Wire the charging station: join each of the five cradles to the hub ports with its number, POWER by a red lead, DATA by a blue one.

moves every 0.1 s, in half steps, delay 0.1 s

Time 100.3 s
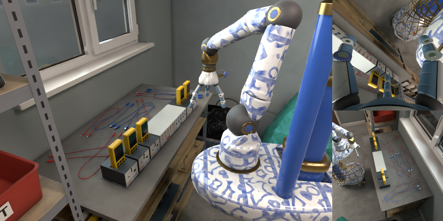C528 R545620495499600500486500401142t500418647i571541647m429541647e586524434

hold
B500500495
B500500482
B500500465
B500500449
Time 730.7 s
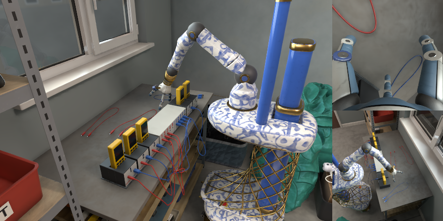C528 R485673616464591519500479598142t500418647i571541647m429541647e538553563

hold
hold
hold
hold
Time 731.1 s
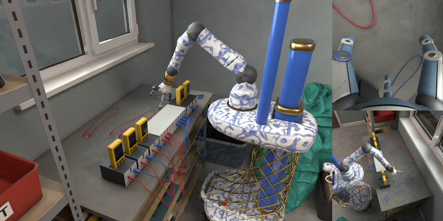C528 R485673616464591519500479598142t500418647i571541647m429541647e538553563

hold
hold
hold
hold
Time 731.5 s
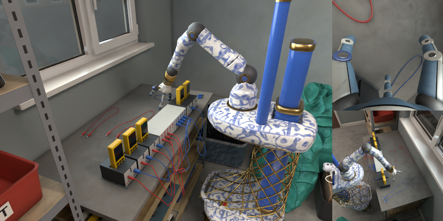C528 R485673616464591519500479598142t500418647i571541647m429541647e538553563

hold
hold
hold
hold
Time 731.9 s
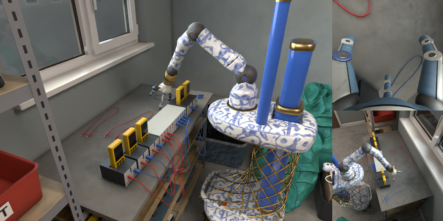C528 R485673616464591519500479598142t500418647i571541647m429541647e538553563

hold
hold
hold
hold
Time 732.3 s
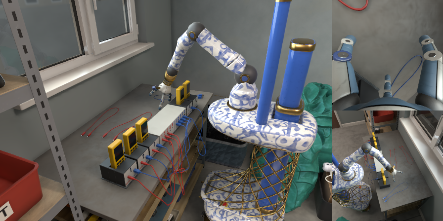C528 R485673616464591519500479598142t500418647i571541647m429541647e538553563

hold
hold
hold
hold
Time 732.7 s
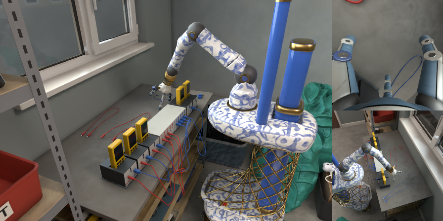C528 R485673616464591519500479598142t500418647i571541647m429541647e538553563

hold
hold
hold
hold
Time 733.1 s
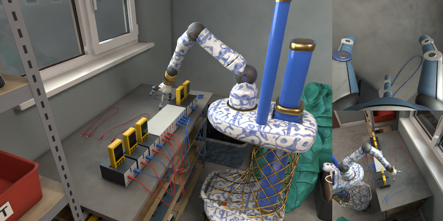C528 R485673616464591519500479598142t500418647i571541647m429541647e538553563

hold
hold
hold
hold
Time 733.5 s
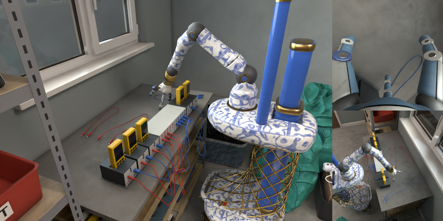C528 R485673616464591519500479598142t500418647i571541647m429541647e538553563

hold
hold
hold
hold
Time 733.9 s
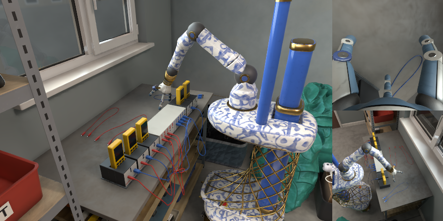C528 R485673616464591519500479598142t500418647i571541647m429541647e538553563

hold
hold
hold
hold
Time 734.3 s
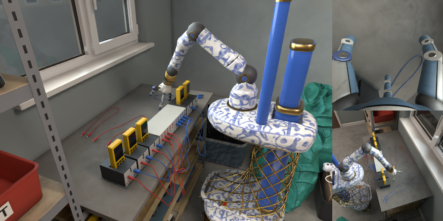C528 R485673616464591519500479598142t500418647i571541647m429541647e538553563

hold
hold
hold
hold
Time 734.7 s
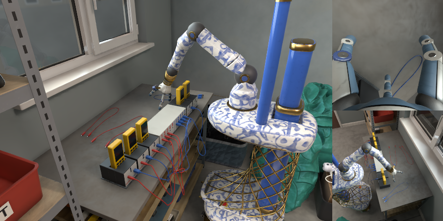C528 R485673616464591519500479598142t500418647i571541647m429541647e538553563

hold
hold
hold
hold
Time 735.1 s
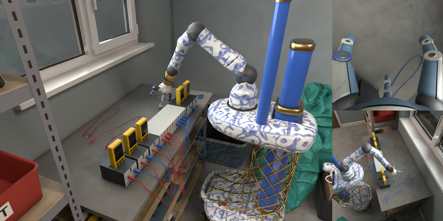C528 R485673616464591519500479598142t500418647i571541647m429541647e538553563

hold
hold
hold
hold
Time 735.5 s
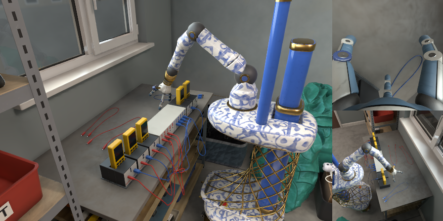C528 R485673616464591519500479598142t500418647i571541647m429541647e538553563

hold
hold
hold
hold
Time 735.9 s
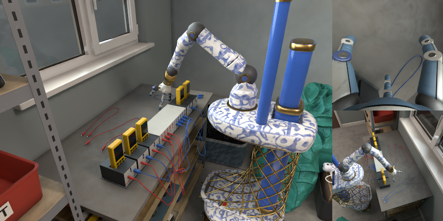C528 R485673616464591519500479598142t500418647i571541647m429541647e538553563

hold
hold
hold
hold
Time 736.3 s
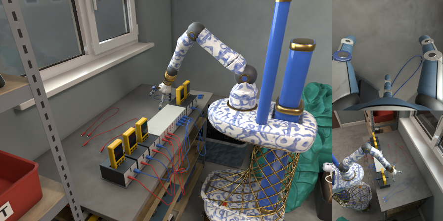C528 R485673616464591519500479598142t500418647i571541647m429541647e538553563

hold
hold
hold
hold
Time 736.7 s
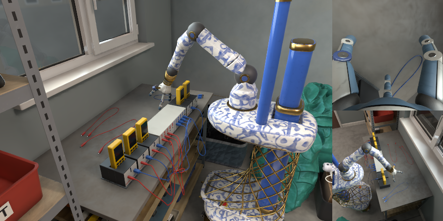C528 R485673616464591519500479598142t500418647i571541647m429541647e538553563

hold
hold
hold
hold
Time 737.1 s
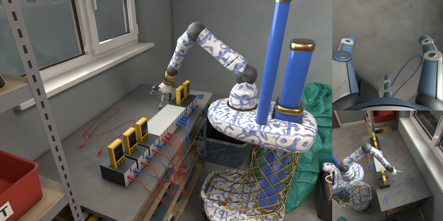C528 R485673616464591519500479598142t500418647i571541647m429541647e538553563

hold
hold
hold
hold
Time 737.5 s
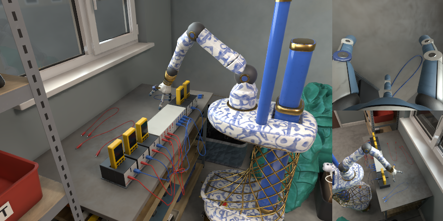C528 R485673616464591519500479598142t500418647i571541647m429541647e538553563

hold
hold
hold
hold
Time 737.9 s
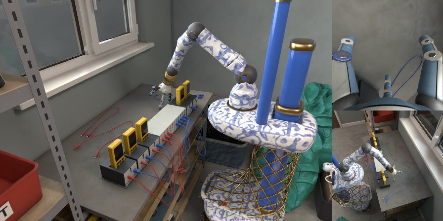C528 R485673616464591519500479598142t500418647i571541647m429541647e538553563

hold
hold
hold
hold
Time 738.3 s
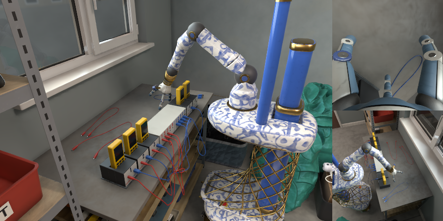C528 R485673616464591519500479598142t500418647i571541647m429541647e538553563

hold
hold
hold
hold
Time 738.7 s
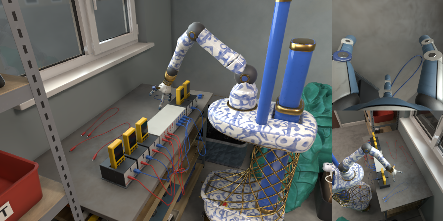C528 R485673616464591519500479598142t500418647i571541647m429541647e538553563

hold
hold
hold
hold
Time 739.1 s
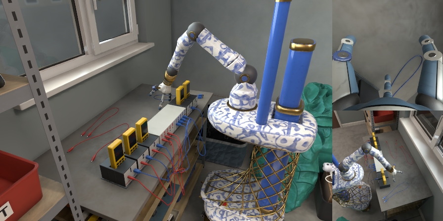C528 R485673616464591519500479598142t500418647i571541647m429541647e538553563

hold
hold
hold
hold
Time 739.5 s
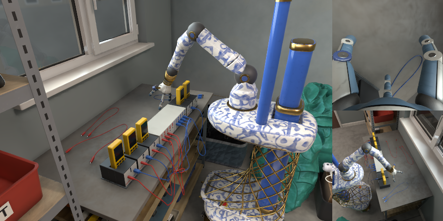C528 R485673616464591519500479598142t500418647i571541647m429541647e538553563

hold
hold
hold
hold
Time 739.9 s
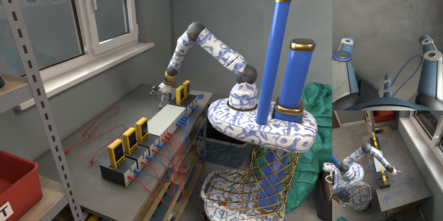C528 R485673616464591519500479598142t500418647i571541647m429541647e538553563

hold
hold
hold
hold
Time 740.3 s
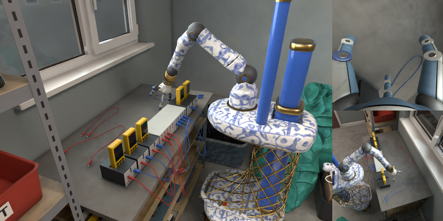C528 R485673616464591519500479598142t500418647i571541647m429541647e538553563

hold
hold
hold
hold
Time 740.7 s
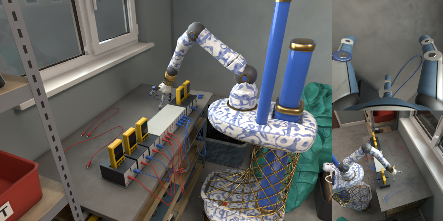C528 R485673616464591519500479598142t500418647i571541647m429541647e538553563

hold
hold
hold
hold
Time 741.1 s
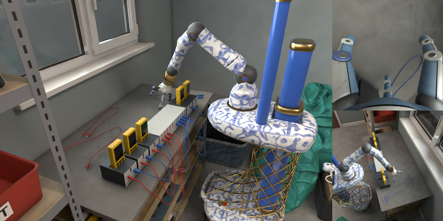C528 R485673616464591519500479598142t500418647i571541647m429541647e538553563

hold
hold
hold
hold
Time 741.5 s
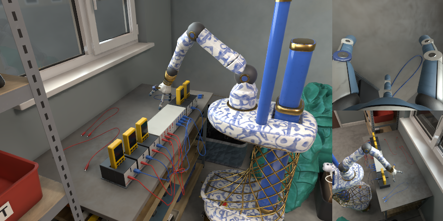C528 R485673616464591519500479598142t500418647i571541647m429541647e538553563

hold
hold
hold
hold
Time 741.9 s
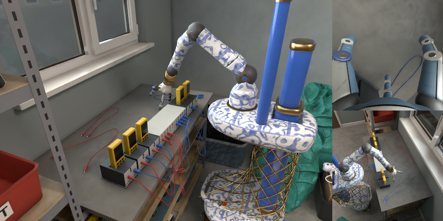C528 R485673616464591519500479598142t500418647i571541647m429541647e538553563

hold
hold
hold
hold
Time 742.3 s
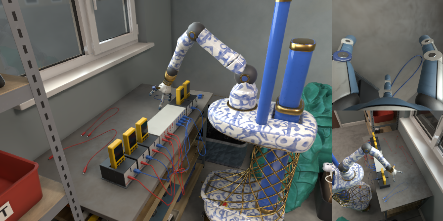C528 R485673616464591519500479598142t500418647i571541647m429541647e538553563

hold
hold
hold
hold
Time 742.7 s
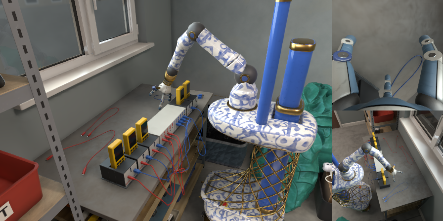C528 R485673616464591519500479598142t500418647i571541647m429541647e538553563

hold
hold
hold
hold
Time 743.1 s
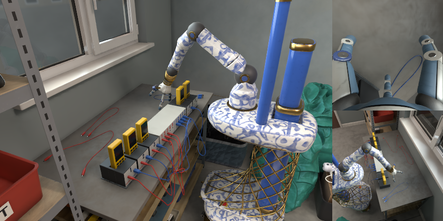C528 R485673616464591519500479598142t500418647i571541647m429541647e538553563

hold
hold
hold
hold
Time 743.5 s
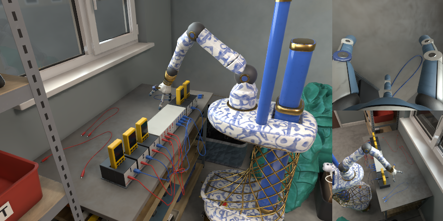C528 R485673616464591519500479598142t500418647i571541647m429541647e538553563

hold
hold
hold
hold
